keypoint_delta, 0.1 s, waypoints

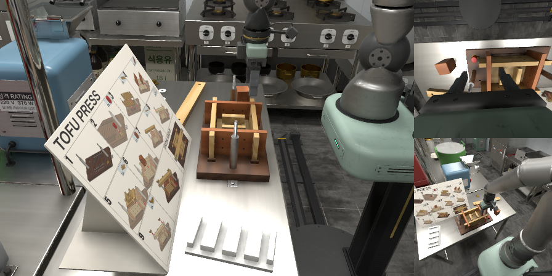R 125 385 847, 0 100 -1, -1 -1 -100, 72. Camera 522, 1 55 84, 100 -1 0

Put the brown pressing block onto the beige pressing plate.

R506510576497500493504501511
